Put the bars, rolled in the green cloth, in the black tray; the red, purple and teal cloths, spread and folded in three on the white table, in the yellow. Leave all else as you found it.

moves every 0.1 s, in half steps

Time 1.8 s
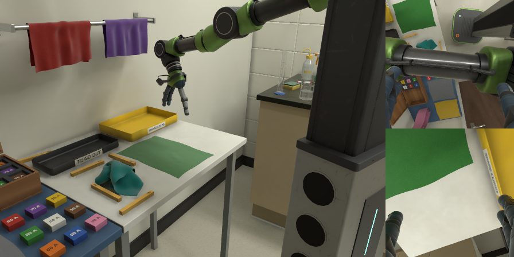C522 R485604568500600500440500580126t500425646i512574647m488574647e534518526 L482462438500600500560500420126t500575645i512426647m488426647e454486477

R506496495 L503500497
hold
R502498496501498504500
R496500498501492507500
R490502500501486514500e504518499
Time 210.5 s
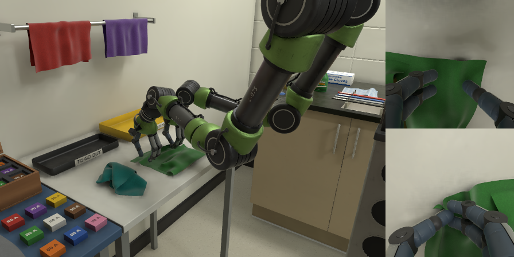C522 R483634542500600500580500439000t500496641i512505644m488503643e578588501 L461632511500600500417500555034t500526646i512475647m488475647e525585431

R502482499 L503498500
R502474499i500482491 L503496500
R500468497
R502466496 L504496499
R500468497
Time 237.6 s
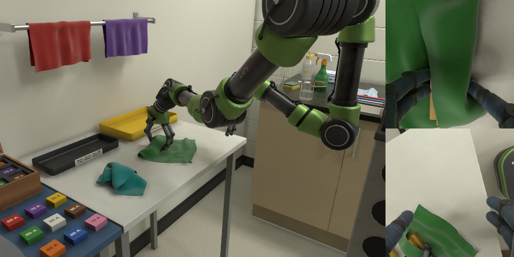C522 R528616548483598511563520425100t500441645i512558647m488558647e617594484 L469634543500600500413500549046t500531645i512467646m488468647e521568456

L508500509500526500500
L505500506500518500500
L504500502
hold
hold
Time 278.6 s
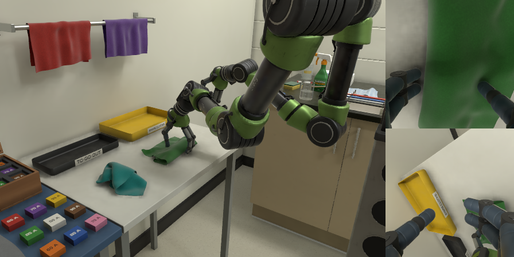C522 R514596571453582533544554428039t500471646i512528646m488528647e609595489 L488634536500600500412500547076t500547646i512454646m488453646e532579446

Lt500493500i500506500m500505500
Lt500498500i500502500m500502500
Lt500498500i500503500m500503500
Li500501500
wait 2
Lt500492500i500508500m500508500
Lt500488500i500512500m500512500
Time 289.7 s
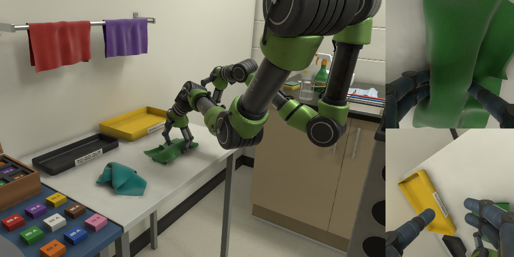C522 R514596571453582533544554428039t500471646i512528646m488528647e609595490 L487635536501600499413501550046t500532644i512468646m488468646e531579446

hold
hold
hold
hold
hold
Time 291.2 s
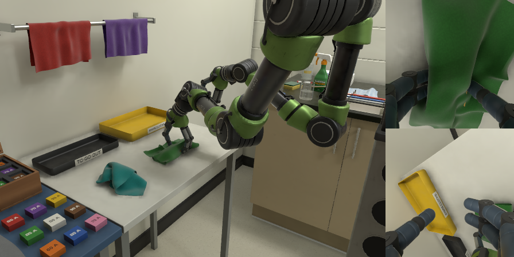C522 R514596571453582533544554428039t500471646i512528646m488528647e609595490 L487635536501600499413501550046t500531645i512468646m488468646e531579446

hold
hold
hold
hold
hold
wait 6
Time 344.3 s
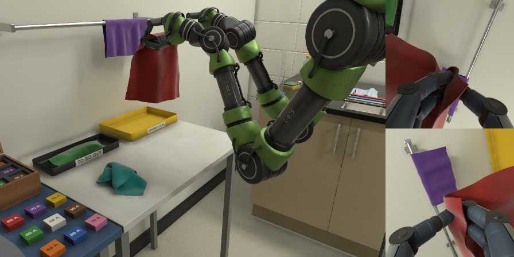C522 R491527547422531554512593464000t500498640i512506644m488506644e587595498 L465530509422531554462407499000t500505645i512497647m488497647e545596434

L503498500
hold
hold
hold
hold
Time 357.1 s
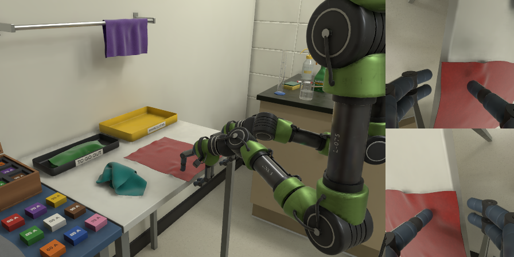C522 R526636522459587529566550444048t500467645i512532646m488532647e646606485 L501636485459587529424450542049t500534645i512468646m488468646e575606385

Ri500501500m500501500
Li500499500
Rt500501500i500499500m500499500 Li500500501
R504502499i500500501m500499500 L502502499t500496500i500503500m500503500
R506504498 L503506497t500497500i500503500
R507510496t500504500i500497500m500497500 L506510495t500494499i500505499m500505500
R506514495t500502500i500498500m500499500 L508514491t500498500i500502500m500502500
R508514494t500504499i500496499m500497499 L508512491t500496500i500504500m500503500
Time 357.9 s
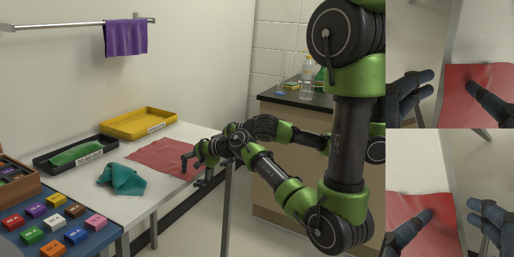C522 R527638522459587528566550444045t500469645i512531647m488530647e647606485 L501638484459587528424450542041t500529645i512471646m488471646e576606384

R509510495t500502500i500497500m500497500 L508510491t500499501
R509506495501500502500t500504499i500497499 L508506494501500502500t500496500i500503500m500503500
R509502495504500505500t500502500i500497500 L508502494504500505500t500490497i500508498m500508498
R509502495506500508500t500505499i500496499m500497499 L508502494504500507500t500498500i500501500m500501500
R509500495506500511500t500514497i500490498m500491498 L506502492506500511500t500491498i500507499m500506499
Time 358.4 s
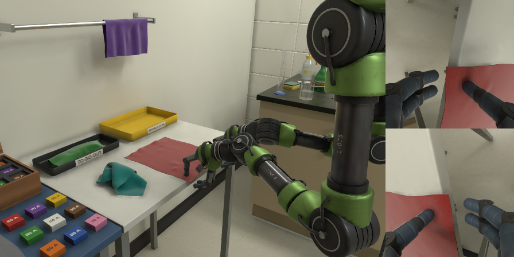C522 R528639521457585530565552445039t500471645i512527646m488527646e649606485 L502639483457585530425448541030t500525644i512477645m488477645e577606381

R509500495509500514500t500504500i500496500m500496500 L506502492509500514500t500503501i500501501m500501501
R508500494510500515500t500503501i500497501m500497501 L508502494510500515500t500495499i500503500m500503500
R509502495511500517500t500497501i500502501m500501501 L508502494511500517500t500486496i500510498m500510498
R509500495511500517500t500506499i500496499m500496499 L508500494511500517500t500497501i500503501m500503501
R509498495511500517500t500502500i500497500m500497500 L508500494513500515500t500499502m500502501
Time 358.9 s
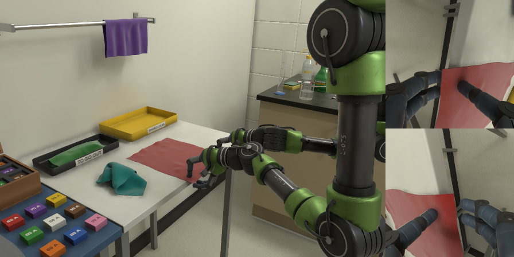C522 R530639520448577536558563449029t500476645i512522646m488522646e655604485 L503638482448577536432437537017t500518643i512484645m488483645e578605376

R506498495511500514500t500503501i500496501m500496501 L507502496511500514500t500499500i500501500m500501500
R505498496509500511500t500502501i500497501m500497501 L506500498509500511500t500499501i500501501m500502501
R502498496506500508500t500507500i500496500m500496500 Lt500496499i500504499m500503499
R500494500t500505500i500495500m500494500 L500494500503500503500t500488496i500510497m500509497
R500492503t500504500i500495500 L496492501t500496500i500505500m500504500
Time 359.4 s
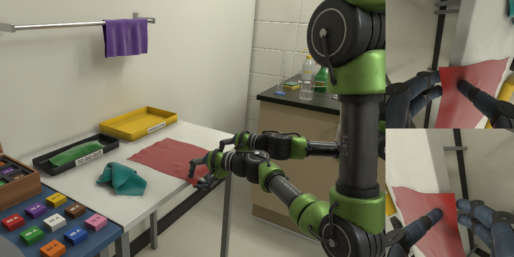C522 R530638520442571541553570453017t500482645i512516646m488517647e658604486 L504638482442571540436430533013t500517644i512487646m488486645e579604373

R498488504t500504500i500495500m500495500 L496488501501500502500t500498501i500503501
R497488503t500504500i500495500m500495500 L496488501t500501503i500501502m500500502
Rt500504500i500495500m500494500 Lt500498502i500504501m500503501
Rt500504500i500495500m500495500 Lt500496500i500505500m500504500
Rt500505500i500495500m500494500 Lt500495500i500506500m500505500
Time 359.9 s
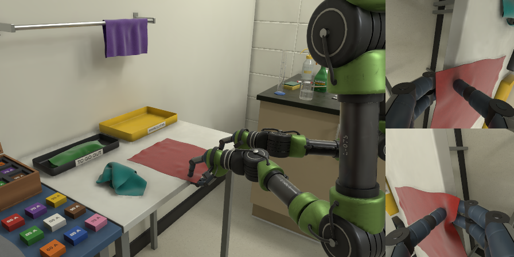C522 R530636520442571541553570453005t500487645i512509647m488509647e657604486 L503637482442571540437430533004t500512646i512492647m488490647e579604374

Rt500505500i500495500m500494500 Lt500494500i500506500m500505500
Rt500505500i500495500m500494500 Li500506500m500505500
Rt500505500i500495500m500494499 Lt500494499m500505500
Rt500505500i500495500 Lt500498499m500505500
Rt500505498i500496498m500495498 Lt500494498i500507497m500503499
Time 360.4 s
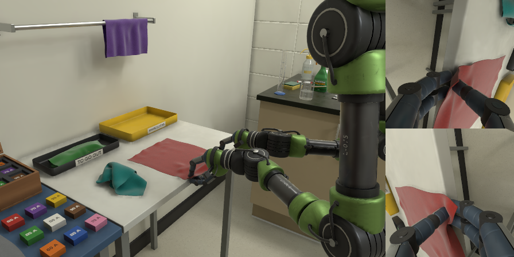C522 R530636520442571541553571453000t500491647i512505648m488505648e657604486 L503636482442571540437430533000t500510647i512495649m488495647e579604374

Rt500517491i500486493m500485493 L500500500t500482491i500516492m500511494
Rt500527483i500478487m500476487 Lt500472484i500524487m500519489
Rt500532479i500474485m500472484 Lt500467478i500528483m500524486
Rt500529482i500477487m500475486 Lt500468479
Rt500525485i500481489m500478488 Lm500521487
Rt500522487i500483491m500480490 Lt500470481i500526484m500520488
Rt500523487 Lt500469480i500527484m500521488
hold
Rt500521489i500484492m500481491
R504498499t500522488i500483491m500481490 L505500496
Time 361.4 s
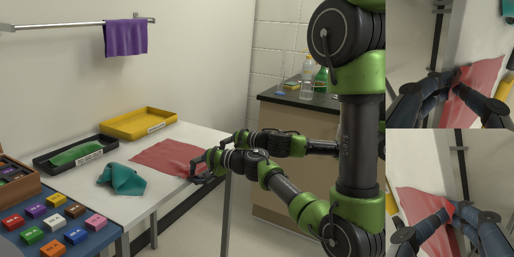C522 R530636520442571541553571453000t500493646i512502647m488504648e658604486 L503636482442571541437429532000t500508645i512497648m488498646e579604374

R511498494t500523487m500480489 L509498492
R520496486i500482490m500479489 L515496487
R529494482t500524486 L522494482
R538492477t500525485i500481489m500478488 L528492477
R541490474 L534492475
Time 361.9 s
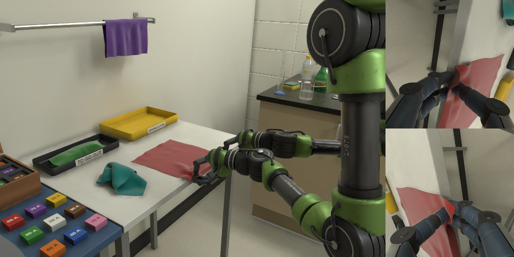C522 R534635517442571541553571453000t500493646i512502646m488504647e662603487 L507635480442571540437430533000t500507645i512497648m488498646e579603370

R543490473t500526484i500480489m500477487 L534490475
R538490474t500527483i500479488 L532492476
R532492479m500476487 L523492481
R524494485t500528482i500478487m500475486 L517494486
R515498490t500529482 L511496491
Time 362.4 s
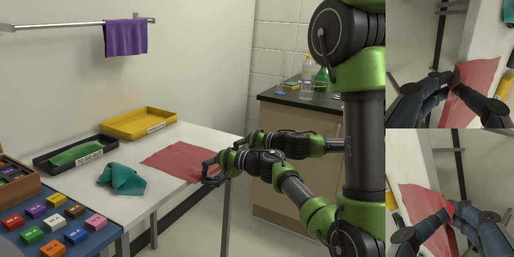C522 R542634512442571541553571453000t500493645i512502646m488503647e669600491 L513634475442571541437430533000t500507645i512497648m488498646e578601364

Rt500529481i500477487m500474485
R504500499t500530480i500477486
Ri500476486m500474484 L499500498
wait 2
R500494503497500497500 L497494500497500497500
R497486505495500494500 L494488502495500494500
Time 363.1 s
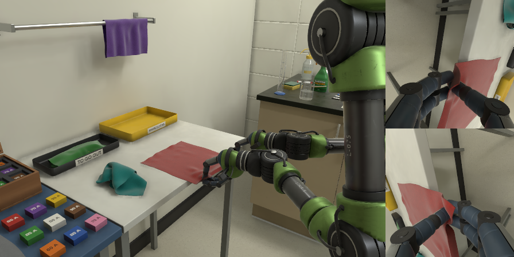C522 R542634512442571540553570453000t500493645i512502646m488503647e669600491 L514634475442571540437430533000t500507645i512497648m488498646e578601363

R489476509491500489500 L489478506491500489500
R485468513489500483500 L485472507487500485500
R480462516486500480500 L480464511486498480500
R477458519484500477500 L477464513484500477500
R472462520483500476500i500477486 L476468517483500476500
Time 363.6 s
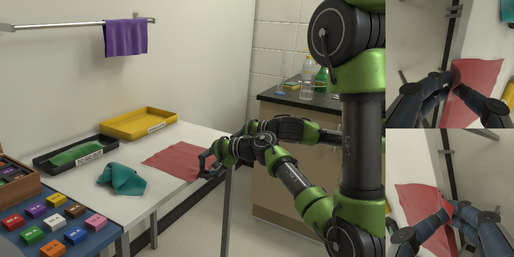C522 R539627514451581534561559447000t500493645i512501646m488503647e663602487 L511628477451581534429441538000t500507645i512497648m488498646e579603370

R471468521481500474500 L473474517481500474500
R468478524480500472500 L471480518480500472500
R463486528480500470500 L468486521479500471500
R458490531479500468500 L463490525476500468500
R454490532478500467500 L460494527476500468500
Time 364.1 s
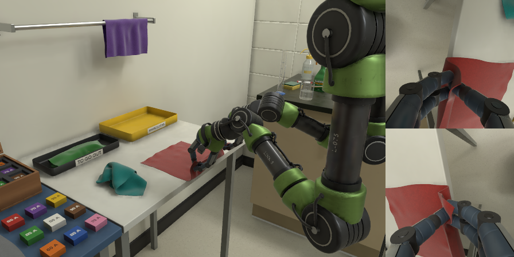C522 R532624519470593521571537440000t500493645i512501646m488503647e642607486 L505625481470593521419463545000t500507645i512497648m488498645e574607389

R454492535478500467500 L459494529476500468500
R454492535479500468500 L460494527477500469500
R458496531479500471500 L461496524479500471500
R462502529481500474500 L464500522483500473500
R465508526484500477500 L468508521484500477500
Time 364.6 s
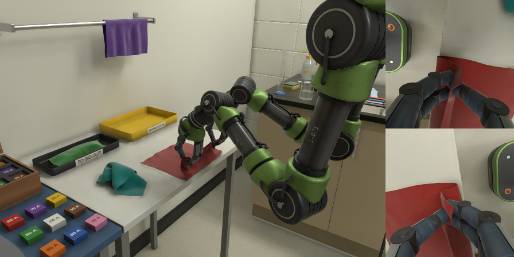C522 R523623526492600505576509436000t500493645i512501646m488503647e616606491 L497625487492600505413491549000t500507645i512497648m488498645e561606410

R469514525485500479500 L471512518485500479500
R471518524486500480500 L473518517486500480500
R472522523488500482500 L471518516488500482500
R474526522489500483500 L474522516489500483500
R475528520490500485500 L476522515487500485500
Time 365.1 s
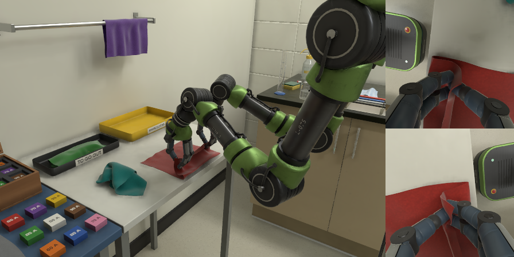C522 R516628530507600495577491436000t500493645i512501646m488503647e603602497 L491629491507600495413509549000t500507645i512497648m488498645e551602420

R480526519490500488500 L479522512490500488500
R484522515492500491500 L484518508492500491500
R490512510 L491510505
hold
L499500498500500500500
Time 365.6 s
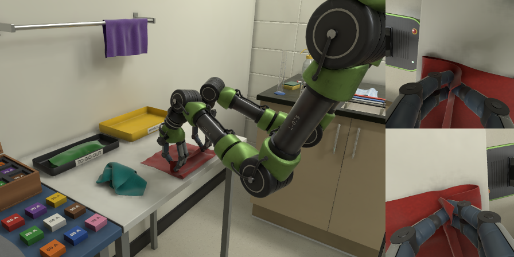C522 R513633533514598490576483437000t500493645i512501646m488503647e597599499 L488632493514598490414517549000t500507645i512497648m488498645e547600425

hold
hold
R500500503i500478487m500474485 Lt500470481i500526484
R498500504t500523486i500484491m500481489 L496500498t500477487i500519489m500515492
R497500505t500506496i500500498m500497497 L494500499t500494496i500502496m500500498
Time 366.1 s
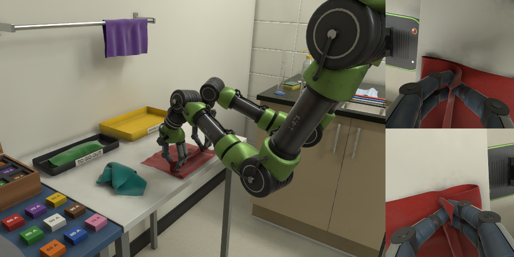C522 R513633533514599490576483437000t500493645i512501646m488503647e597599499 L488633493514598490414517549000t500507645i512497648m488498646e547600425

R497500505t500499499i500506500m500504499 L491500502t500501500i500496499m500495501
R495500507t500490500i500515501m500512499 L491500502t500510500i500487499m500486501
R494500508t500495501i500510502m500507500 L490500503t500506501i500492500m500491502
R491498508500500500500t500488501i500514501m500512500 L491500505t500512501i500487500m500487501
R491498508t500496500i500505500m500505500 L489500506t500504500i500496500m500496500
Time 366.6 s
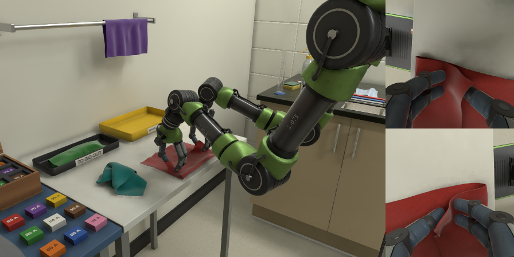C522 R511633535514599490576483437015t500484646i512516647m488515647e595598500 L486633494514598490414517549015t500517646i512484647m488484647e546599426

R491498508t500494500i500505500m500506500 L489498506t500506500i500494500m500495500
R489500509 L488498507i500497500m500497500
R486498509t500496500i500503500m500504500 L488498510t500504500i500496500m500496500
R485498510t500496500i500504500m500504500 L486498511t500503500i500497500m500496500
R485498510 L485498510t500503500i500497500
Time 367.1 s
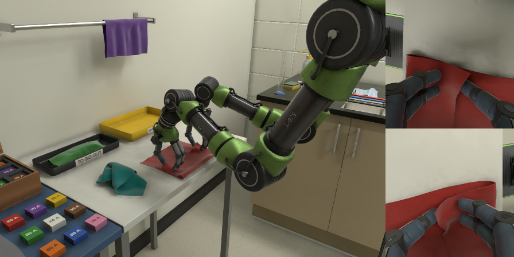C522 R508633537514598490576483437026t500478646i512521647m488521646e592597502 L483633496514598490414517549025t500522646i512479647m488479647e543598428

R488496510t500497500i500504500m500504500 L486496509t500503500i500496500m500496500
R491486508504500505500 L489484506504500505500t500503500
R494472505506500508500t500496500i500504500m500504500 L494472505506500508500t500503500i500497500m500497500
R497462503510500515500 L497464503510500515500t500503500i500497500m500497500
R500462500512500518500t500496500i500504500m500503500 L500462500512500518500t500504500i500497500m500497500
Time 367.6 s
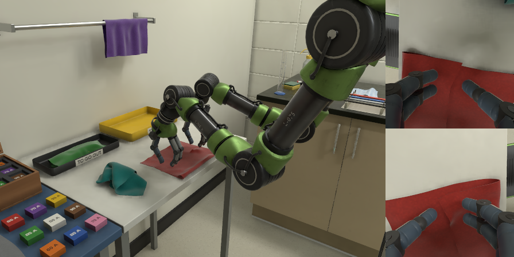C522 R506629539509599494577490437035t500473646i512525647m488525647e592596502 L480629498509599494413510549034t500526646i512475647m488475647e543597429

R508472494514500520500m500503500 L509472495514500520500i500497500m500497500
R519484485514500520500t500497500i500504500m500504500 L520484486514500520500t500503500i500497500m500497500
R533494473514500520500 L535494479514500520500t500503500i500497500m500497500
R546496465515500521500t500496500i500503500m500503500 L548496471515500521500t500503500i500496500m500496500
R555496457515500521500t500497500m500502500 L557496466515500521500t500503500
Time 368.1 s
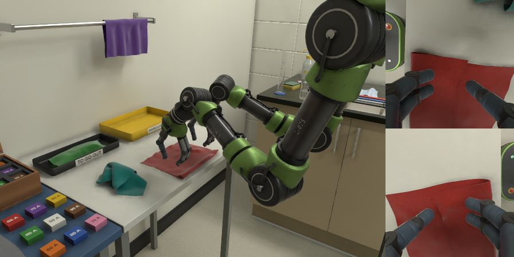C522 R511626534493600505577508436044t500469646i512530647m488530647e603602496 L486626494493600505413492549043t500531646i512470647m488470647e552602420

R559496455515500521500t500496500i500503500m500503500 L561496463515500521500t500503500i500497500m500497500
R555498457515500521500i500503500m500503500 L556498464515500521500t500503500i500497500m500497500
R549502462515500521500t500497500i500503500m500503500 L549502468515500521500t500503500i500497500m500497500
R542508469516500523500 L539508476516500523500
R535514474516500523500t500498500i500503500m500503500 L532514479516500523500t500502500i500497500m500497500
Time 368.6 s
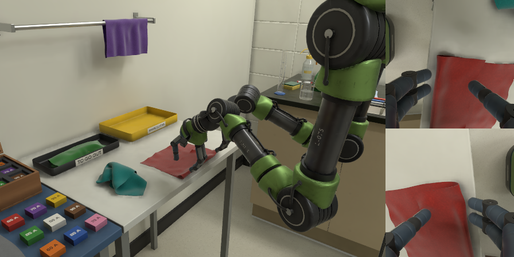C522 R521626526476596516573529438051t500465646i512533647m488533647e625607489 L496626488477596516416471547050t500535646i512467647m488467647e566607403

R532524479517500524500m500502500 L527522483516500526500t500502500i500498500
R529528482517500524500t500498500i500503500m500503500 L523528484516500526500t500502500i500498500m500498500
R523528484515500521500 L518528488515500521500t500502500
R515524487510500515500m500501500 L514524491511500514500
R508516494505500509500 L508514494506500508500i500499500m500499500
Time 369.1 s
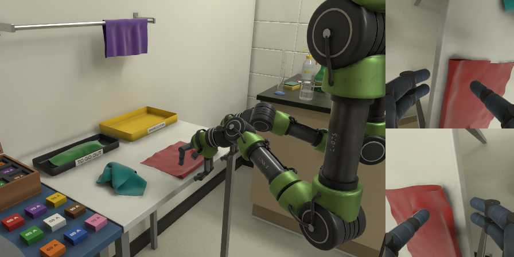C522 R526631523462589526568546442055t500463646i512536647m488536647e642607485 L500631485462589526422454543055t500537646i512465647m488465647e574607389

R503508497 L503508497
R502500499501500502500 L502502499
hold
hold
hold
hold
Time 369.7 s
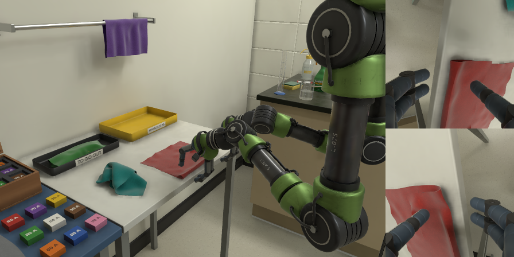C522 R526632523461588527567547443055t500463646i512536647m488536647e644607485 L500632485462588526422453543055t500537646i512464647m488464647e574607387

R502508499t500497500i500502500m500503500 L502506499t500501500i500498500m500499500
R499518498501500502500t500496500i500504500m500504500 L503516500501500502500t500503500i500497500m500497500
R499530498t500495500i500504500m500505500 L503530500503500503500
R499538498503500503500i500504500 L503536500t500503500i500497500m500497500
R499536498503500503500t500496500i500504500m500504500 L504534499503500503500
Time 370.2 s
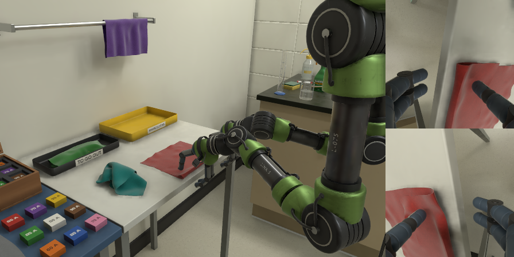C522 R526637523461588528567548443065t500458646i512540647m488540647e644607485 L500637486460588527423452542061t500540646i512461647m488462647e575607386

R500530497504500505500t500501500i500501500m500501500 L503528497504500505500t500499500i500501500m500501500
R500516497502500506500t500501500i500499500m500499500 L503518497504500505500t500495499i500504499m500504499
R502508496504500507500t500504500i500496500m500496500 L503508497504500507500t500497500i500503500m500503500
R505502496504500507500i500497500m500497500 L505502496504500507500t500494499i500504499m500504499
R506500495505500506500t500513498i500491499m500491499 L506500495504500507500t500485498i500510499m500510499
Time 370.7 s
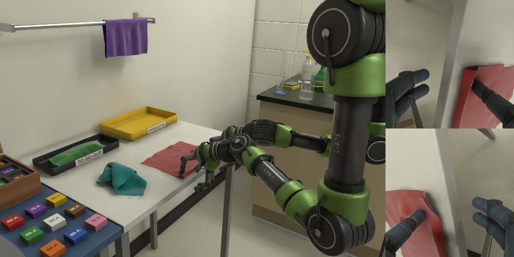C522 R526640522456585530564553445063t500459646i512538647m488539647e646606485 L501640485456585530426447541055t500537645i512465646m488465646e576606384

R509498495506500508500t500505500i500495500m500495500 L508498494506500508500t500495500i500504500m500504500
R509498495506500508500t500505500i500495500m500495500 L509498492506500508500t500501501i500504501m500504501
R512498495508500509500t500503500 L509500492508500509500t500496500i500502500m500503500
R512496495506500511500t500512498i500492499m500492499 L508498494508500509500t500487498i500508499m500508499
R513496494507500512500t500505500i500495500m500495500 L509498492507500512500t500495500i500504500m500504500
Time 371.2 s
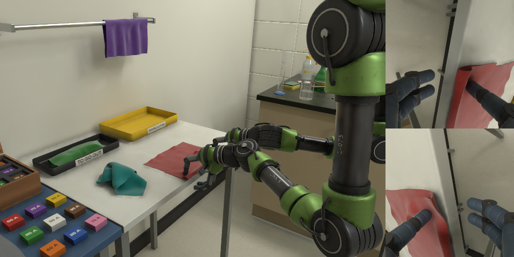C522 R527640522451580534560560447044t500469645i512530646m488530646e651605485 L502639484451580534429440538037t500528645i512473646m488474646e577606380

R512496493507500512500t500504500i500495500m500495500 L509496492507500512500t500496501i500504501m500504501
R512496493508500509500t500503501i500496500m500496500 L509498492506500511500t500499500i500500501m500500501
R511496494508500509500i500495500m500496500 L509496492508500509500t500489497i500507498m500507498
R508494494508500509500t500504500i500495500m500496500 L509496492508500509500t500495500i500505500m500504500
R508496494505500509500t500504500i500495500m500496500 L508496494506500508500m500505500
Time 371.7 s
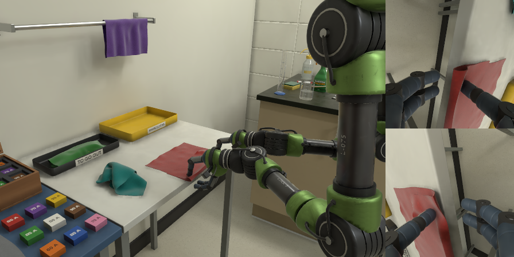C522 R529639520445574539556567451034t500473645i512523646m488524646e656604485 L504639483445574538434433535025t500522644i512479646m488479646e578605376

R509496495505500509500t500505500i500495500m500496500 L506498495504500507500t500499502i500503501m500503501
R509496495t500508500i500495500m500496500 L506498495505500506500t500498500i500502500m500502500
R507498496504500505500t500504500i500495500m500496500 Lt500487495i500510497m500510497
Rt500504500i500496500m500496500 L503498497503500503500t500497500i500502500m500501500
Rt500504500i500497500m500496500 Lt500490497i500508498m500508498
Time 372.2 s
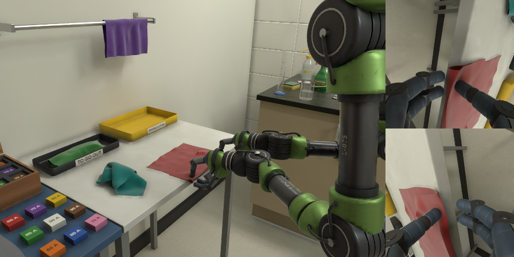C522 R531638520442571540553570452020t500480645i512517646m488519646e658604486 L505638482442571540437430533013t500516644i512485645m488485645e578604373

Rt500502500i500499500m500499500 L502500499t500502502i500499501m500499501
Rt500507498i500494499m500496499 Lt500497499i500503499m500503499
Rt500502500i500499500m500498500 Lt500490496i500508497m500508497
Rt500505498i500497499m500497499 Lt500486494i500511496m500511496
R502500499t500500501i500502501m500500501 Lt500489496i500508498m500508498
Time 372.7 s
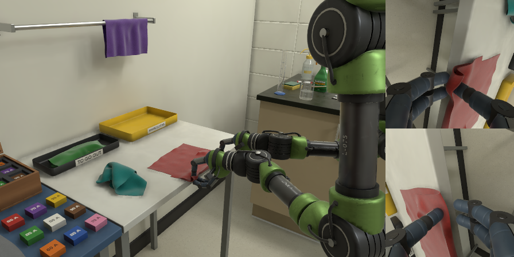C522 R531638520442571540553570453014t500483645i512513646m488515646e658604486 L505638482442571540437429533000t500508641i512492643m488492643e578604373

Rt500505498i500496499m500498499
Rt500510496i500493497m500494498 Lt500496499i500502500m500503500
Rt500500501i500502500m500500501 Lt500499501i500502500m500501500
hold
Rt500496502i500506502 Lt500500501i500502500m500501500
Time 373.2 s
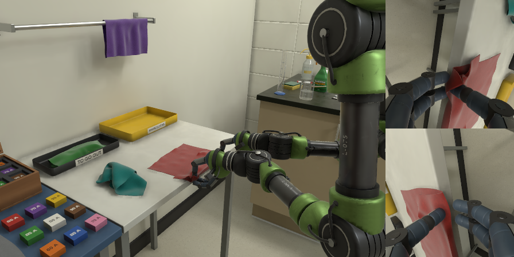C522 R531638520442571540553570453012t500485645i512514646m488515647e658604486 L505638482442571540437430533000t500507642i512491645m488492644e578604373

Rt500496501 Lt500501501i500501500
Rt500497501 Lt500502502m500500501
Lt500503502i500499500m500499501
Li500499501
Lt500504502
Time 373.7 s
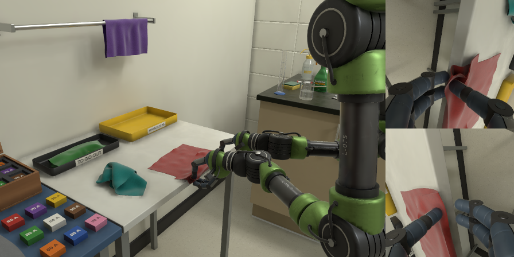C522 R531638520442571540553570452017t500481646i512515646m488515647e658604486 L505638482442571540437430533000t500508643i512490646m488491646e578604373

Rt500501500 Lm500499500
Rt500502500
R500496500t500499500i500502501m500503500 L497498500t500504502
R500490497499500498500t500499499i500502500 L496494501i500499500m500499500
R499486496497500497500t500496499i500504500m500505500 L494490502t500500503i500504501m500504501
R498480494496500493500t500497499m500503500 L493488504
R496484495494500489500t500496500i500506500m500505500 L494490505t500500502
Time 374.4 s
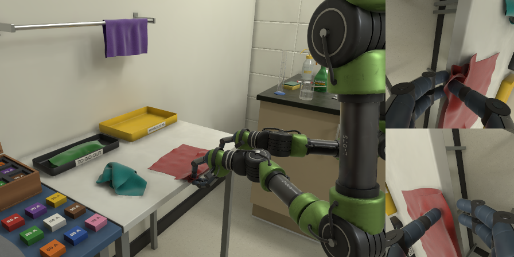C522 R531636519443572539554569452023t500479645i512518646m488519647e658604486 L504637482442571540437430533000t500505644i512491647m488491647e578604373

R493490498491500486500i500504500 L495492504t500498501i500507499m500507499
R490496503489500486500t500495500i500506500m500505500 Lt500498501i500508499m500508499
R488498507489498483500 Lt500497501i500509499
R488500507489498483500t500495500i500506500m500505500 Lt500496498i500509496m500508496
R488500507489500483500i500504500 Lt500483491i500519490m500519491
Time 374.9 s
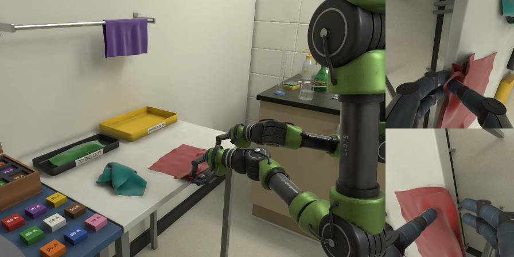C522 R529635520452581533562559447035t500473645i512525647m488525647e652605485 L504636482442571540437430533000t500505646i512492649m488492649e578604374

R491506505490500488500 Lt500473482i500528484m500527485
R494512502492500491500 Lt500471480i500530483m500529484
R498518501495500494500
R500518500498500494500
R500514500t500502500i500498500m500498500
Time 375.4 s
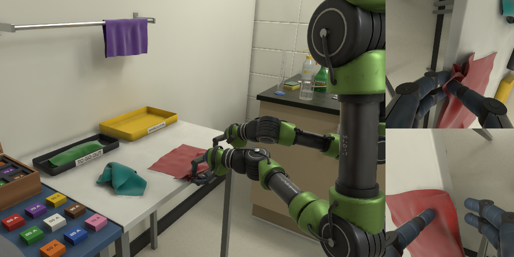C522 R528638520458586529566551444039t500472645i512528647m488527647e648606485 L504636482442571540437430533000t500504644i512493648m488494648e578604374

R502508499500500500500t500506499i500495499m500494499
R503504500504500505500t500501500i500499500m500498500
R506504498505500509500t500510497i500493498m500493498
R507504496507500512500t500499500i500498500m500497500
R507504496510500515500t500506499i500496500m500495499
